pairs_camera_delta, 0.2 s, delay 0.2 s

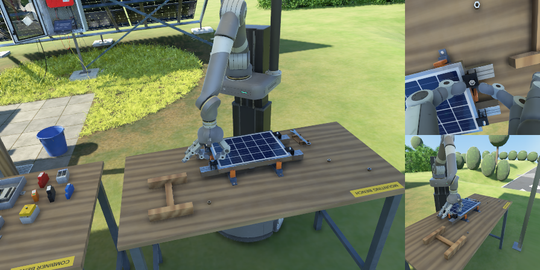R 45 107 1309, 8 86 51, -99 1 15, 24, tips 0 -25 158, 30 124 157, 0 23 160, -30 123 158. Base. Camera 869, -9 -85 -51

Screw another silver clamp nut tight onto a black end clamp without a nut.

position x=-10 y=+10 z=-66 rotation rx=-6.4 ry=+7.4 rz=+6.4 grip=+1 thumb thumb_x=+0 thumb_y=-1 thumb_z=+0 middle middle_x=+0 middle_y=+1 middle_z=+0 ring ring_x=+0 ring_y=+2 ring_z=-1 | base forward=+0 left=+0 turn_left=+0.0
